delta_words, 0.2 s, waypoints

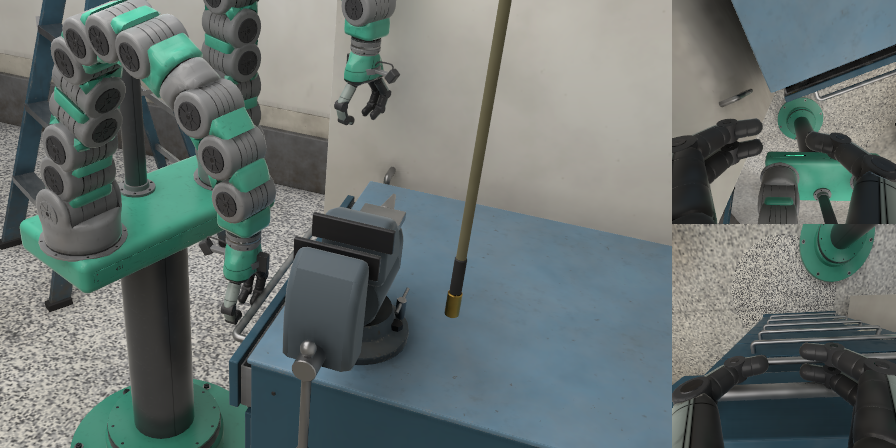R -113 875 1136, -1 100 1, 32 0 95, 30, tips 0 -24 130, 12 23 131, -12 23 130. L 90 657 1511, 1 100 0, -69 0 -73, 42, tips 0 30 130, 12 -29 131, -12 -29 131. Camera 917, 3 52 86, 100 -6 0

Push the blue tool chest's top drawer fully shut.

R right 28 up 1 near 10 tipaway 0 open 1t500500500i500500500m500500500 L right 0 tipaway 0 open 1t500500500i500500500m500500500
